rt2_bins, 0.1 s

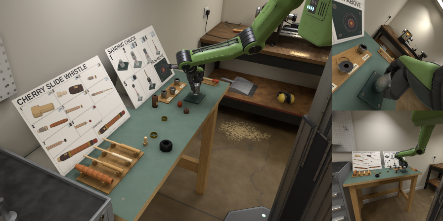R 281 -493 65, -19 4 -98, -60 -79 8, 38, tips 11 20 124, 25 72 126, 6 73 126, -10 41 58. Base. Camera 687 692 741, -18 -82 -55, -98 20 2

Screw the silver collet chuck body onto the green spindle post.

0 128 128 128 127 128 125 148 128 127 129 128 129 128 128 129 128 128 128 128 128 128 128
